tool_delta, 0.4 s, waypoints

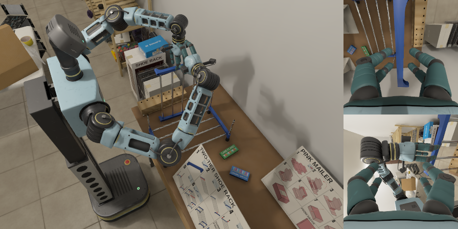R 47 679 815, -36 23 90, 11 97 -21, 89, tips 18 -53 131, 19 52 131, -19 53 131, -19 -53 131. L 27 829 929, 0 100 -2, -36 1 93, 34, tips 19 25 131, 19 -25 131, -19 -25 131, -19 24 131. Base. Camera 1273, -1 81 59, 100 1 0

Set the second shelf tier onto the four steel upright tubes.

R531601555509485555501t500500500i500500500m500500500r500500500 L487548454499500499501t500500500i500499500m500500500r500501500 B500500500
